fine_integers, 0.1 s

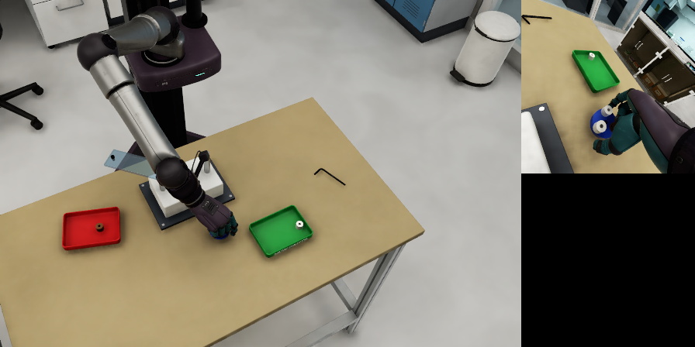R 673 -60 36, -5 5 -100, 79 61 0, 46, tips 15 5 124, 16 88 126, 7 44 74, -10 40 66, -21 39 60. Base. Camera 1347 -325 1255, -52 29 -80, 43 90 5
67314,-5960,3620,-13547,-27625,-441,4580,1526,502,12443,1559,8794,12554,667,4371,7439,-994,4039,6625,-2110,3876,5986,0,0,0

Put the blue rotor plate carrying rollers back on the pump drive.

67322,-5966,3620,-13548,-27626,-441,3779,1525,1095,12445,1559,8311,12554,664,4338,7383,-1001,4053,6551,-2081,3867,5991,-4,10,0
